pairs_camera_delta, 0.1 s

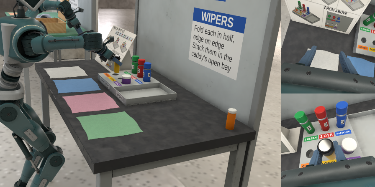R -129 -180 1902, 66 50 56, 46 32 -83, 30. L -385 -383 2114, 41 76 51, 43 34 -84, 66. Base. Camera 1500, 5 -94 -35

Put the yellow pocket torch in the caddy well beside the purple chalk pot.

R: position x=+9 y=+1 z=+18 rotation rx=+0.1 ry=+0.0 rz=-0.1 grip=-4 | L: position x=+0 y=+0 z=+0 | base forward=+0 left=+0 turn_left=+0.0
